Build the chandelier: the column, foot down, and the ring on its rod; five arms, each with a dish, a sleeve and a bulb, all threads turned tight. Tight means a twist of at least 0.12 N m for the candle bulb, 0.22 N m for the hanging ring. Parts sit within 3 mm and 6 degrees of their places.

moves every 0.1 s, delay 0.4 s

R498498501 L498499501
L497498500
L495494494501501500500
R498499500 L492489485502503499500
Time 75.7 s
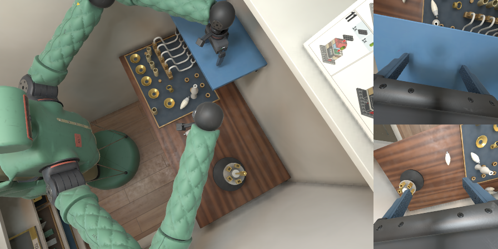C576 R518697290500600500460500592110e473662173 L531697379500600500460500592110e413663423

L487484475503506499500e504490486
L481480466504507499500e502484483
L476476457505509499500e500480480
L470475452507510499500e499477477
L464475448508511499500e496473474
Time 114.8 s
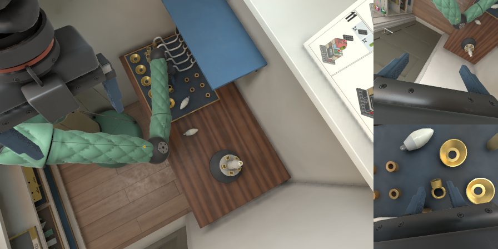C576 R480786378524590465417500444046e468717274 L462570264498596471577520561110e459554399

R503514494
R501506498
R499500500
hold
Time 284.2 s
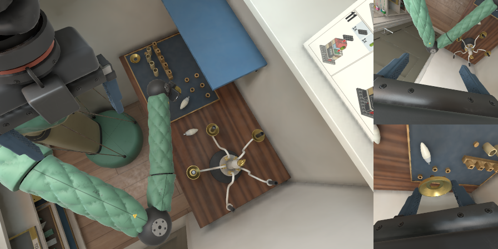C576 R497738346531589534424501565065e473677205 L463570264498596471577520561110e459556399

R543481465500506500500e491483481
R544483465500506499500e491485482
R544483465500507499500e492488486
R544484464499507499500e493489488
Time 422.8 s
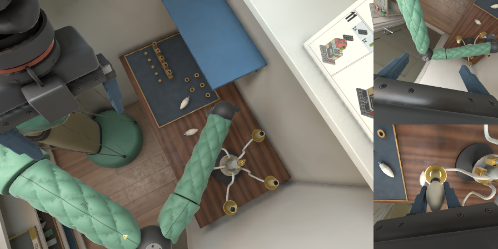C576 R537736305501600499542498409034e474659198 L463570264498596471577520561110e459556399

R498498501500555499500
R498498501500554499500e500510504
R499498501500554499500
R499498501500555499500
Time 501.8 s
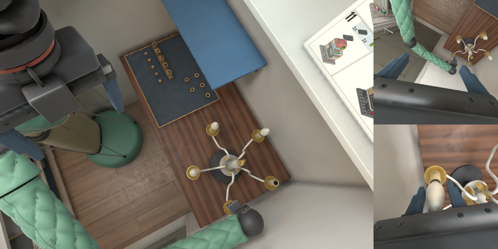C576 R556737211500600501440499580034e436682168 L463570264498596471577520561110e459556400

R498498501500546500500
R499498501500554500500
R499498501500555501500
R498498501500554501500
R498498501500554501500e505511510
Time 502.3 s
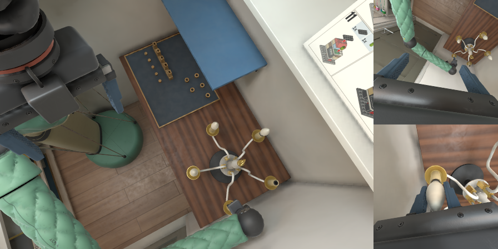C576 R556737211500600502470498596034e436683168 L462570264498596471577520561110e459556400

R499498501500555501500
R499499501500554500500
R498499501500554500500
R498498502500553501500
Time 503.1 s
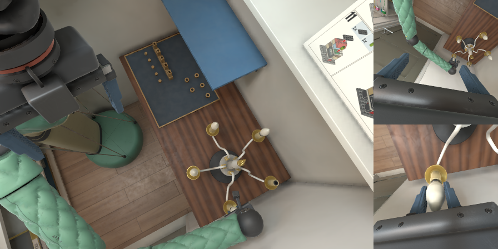C576 R556737211500600502595499530034e435693173 L462570264498596471577520561110e459556400

R499499502500549501500
R498499502500535501500
R498498502500521500512e506505509
hold
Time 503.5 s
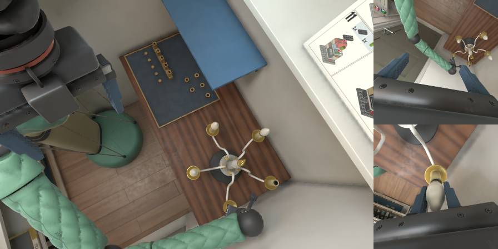C576 R557737211501600502581500441034e434699176 L463570264498596471577520561110e459556400

hold
R499498501500500500500
R499498501500489500500
R499498501500466499500
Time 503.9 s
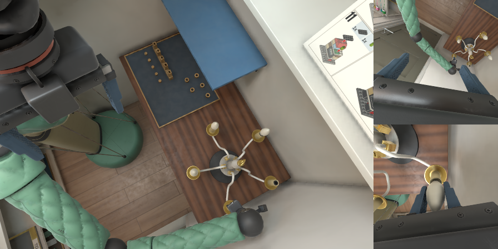C576 R556737211500600501555501416037e434701178 L462570264498596471577520561110e459556400

R499497500500450499500
R498497501500446499500
R498498500500446499500e507486496
R499498501500446499500
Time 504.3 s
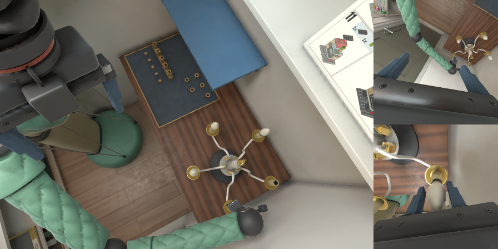C576 R556737211500600501573501432046e434700177 L463570264498596471577520561110e459556400

R499497501500447499500
R499498501500446499500
R499497501500446499500
R498497501500446499500
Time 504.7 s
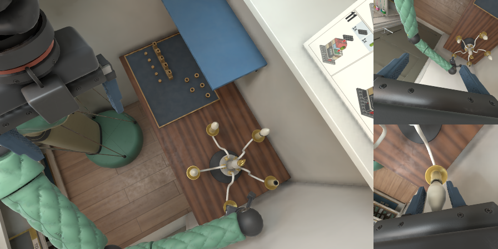C576 R556737211500600501600500498046e435693173 L462570264498596471577520561110e459556400

R498498501500446499500e508490500
R499498501500446499500
R499497500500446499500
R498497501500446499500
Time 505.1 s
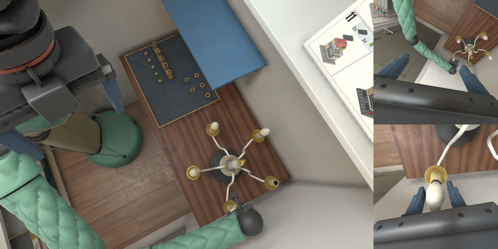C576 R556737211501600501569499572046e435688171 L463570264498596471577520561110e459556400

R498498501499446499500
R499499501499458500500
R499498501500472500483
R499497502500485500500
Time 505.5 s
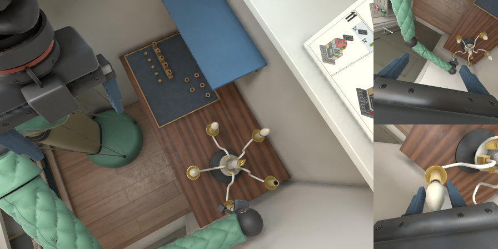C576 R556737211501600502483498599046e435684168 L462570264498596471577520561110e459556400

hold
R498498501
hold
hold
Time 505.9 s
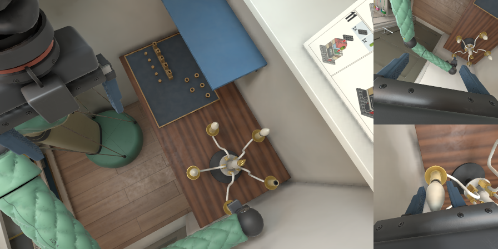C576 R556737211500600501441499580034e436682168 L463570264498596471577520561110e459556400

R499498501500523500500e506504506
R499498501500546500500
R499498501500554500500
R499498501500553501500
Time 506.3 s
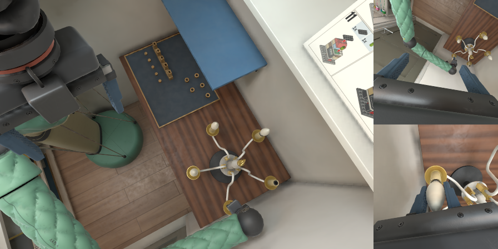C576 R556737211500600501440499580034e436682168 L462570264498596471577520561110e459556400

R499498501500555501500
R498499501500554500500
R498499501500555500500e505512510
R498499501500554501500
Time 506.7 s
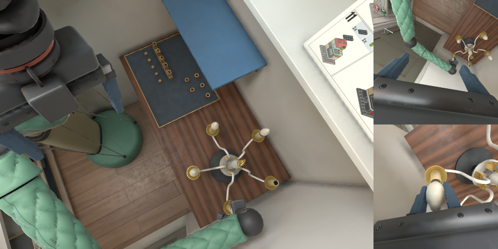C576 R556737211500600502502498600034e436685169 L462570264498596471577520561110e459556400

R499498502500554501500
R499498502500554501500
R499499501500555501500
R499499501500554500500e505513512
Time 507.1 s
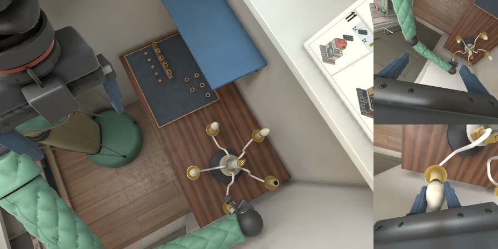C576 R556737211500600502581499558034e435690171 L462570264498596471577520561110e459556400

R498499502500556500500
R498499502500556501500
R499499502500549501500
R499499502500535500500
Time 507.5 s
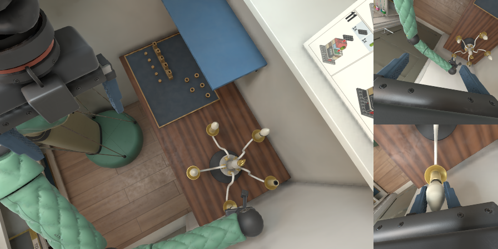C576 R556737211500600502600500490034e435695174 L463570264498596471577520561110e459556400

R499499502500520500512
R499498502500508500500e507501506
hold
hold
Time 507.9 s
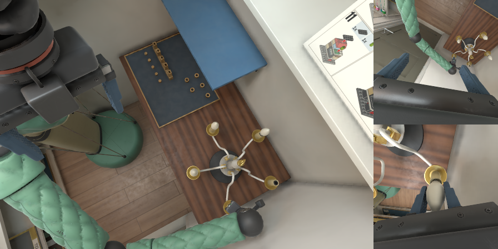C576 R556737211500600501561501421034e434701178 L462570264498596471577520561110e459556400

R499498501500489500500
R498498500500466499500
R498497500500450499500
R499497501500446499500
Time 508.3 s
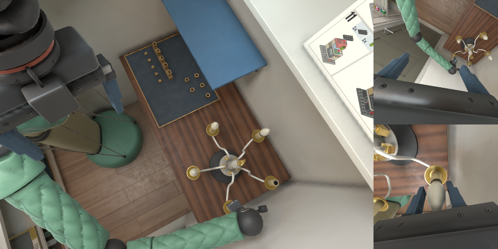C576 R556738211500600501555501416046e435701178 L463570264498596471577520561110e459556400

R499498501500445499500e508485497
R499498501500445499500
R498497500500446499500
R498498501500445499500
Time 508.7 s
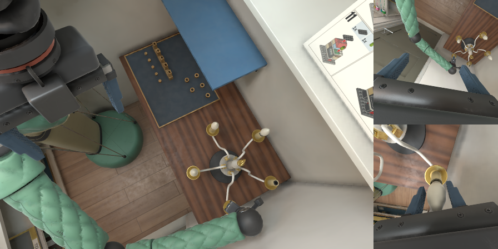C576 R556737211500600501590500457046e435697175 L462570264498596471577520561110e459556400

R499497501500447499500
R499498501500447499500
R498498501500445500500
R499497501500446499500e509491501
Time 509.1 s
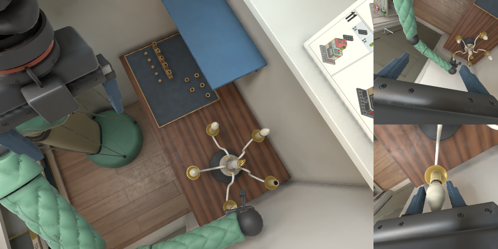C576 R556738211501600502588499548046e435690172 L462570264498596471577520561110e459556400

R499498501500447499500
R498497501500446499500
R498498501500446499500
R499498501500458499500
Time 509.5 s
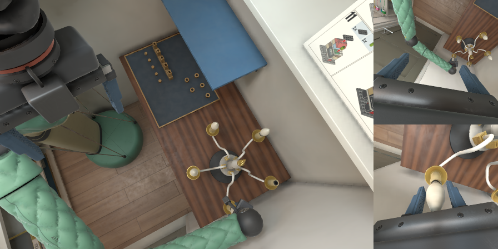C576 R556737211500600502534498594046e435686169 L462570264498596471577520561110e459556400

R499498501500473499483
R499497501500486500500
R498498501499495500500
hold
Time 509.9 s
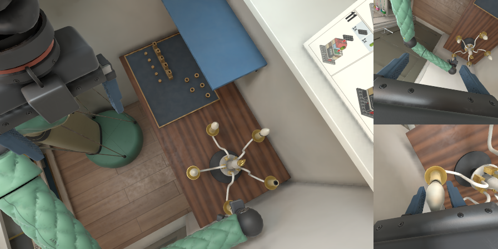C576 R556738211500600502451498587046e436682168 L462570264498596471577520561110e459556400

hold
R499498501
hold
hold
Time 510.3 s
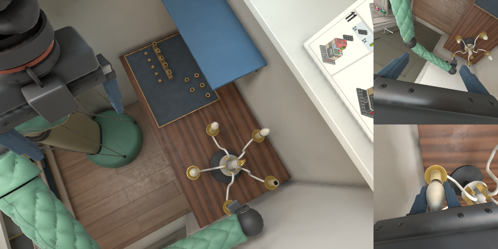C576 R556737211500600501440499580034e436682168 L463570264498596471577520561110e459556400

R499498501500523500500
R499498501500546500500e506508508
R498498501500554501500
R498498501500554501500
R499498501500554500500
R499499501500555500500
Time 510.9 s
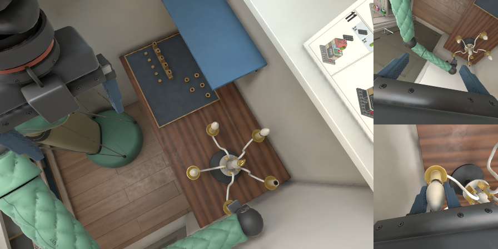C576 R556737211500600502462499592034e436683168 L463570264498596471577520561110e459556400

R499499501500554501500e506511511
R498498501500554501500
R498498502500555501500
R499498502500555501500
